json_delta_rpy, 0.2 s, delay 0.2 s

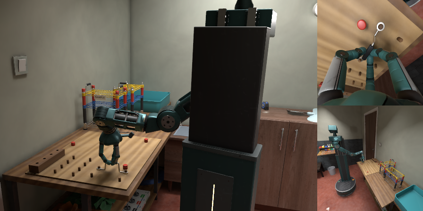R -58 499 60, 0 0 -100, -97 -23 0, 8, tips 0 -20 152, 8 4 151, -8 4 150. Base. Camera -946 -203 603, 86 45 -24, 47 -88 2

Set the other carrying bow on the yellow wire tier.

{"arm": {"position": {"x": 0.5, "y": 0.0, "z": 16.8}, "grip": 0.00, "index": {"index_x": 0.4, "index_y": -1.1, "index_z": 0.3}}}
